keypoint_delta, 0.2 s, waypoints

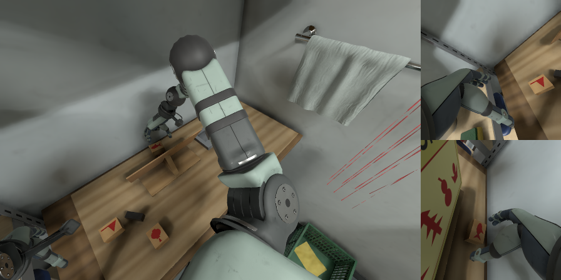R -212 512 463, 1 100 -3, -98 1 -20, 72, tips 13 -3 104, 20 82 105, 5 82 105, -8 34 55. L -336 410 56, 1 100 0, 86 -1 -52, 81, tips 13 10 103, 18 -89 104, 3 -89 105, -11 -90 102. Base. Head -59 49. Camera 1467, 0 75 66, 100 0 0

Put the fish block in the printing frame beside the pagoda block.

R487500491495500530502500482t500500500i500500500m500500500r500500499 L500500500 B500500500 E501500
